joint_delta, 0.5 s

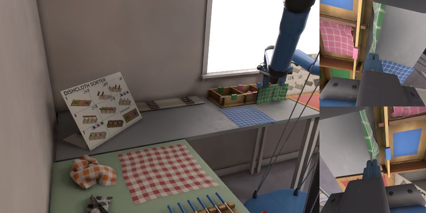R joints -2 7 101 0 -108 -88, 474 -200 137, 0 0 -100, 100 1 0, 2. L joints -35 20 83 0 -103 -55, 472 -61 137, 0 0 -100, -100 0 0, 2. Torso joints 787. Base. Camera -765 1124 629, 87 -32 -38, -34 -94 0

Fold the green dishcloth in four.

R500500500500500500498 L500500500500500500498 B500500500
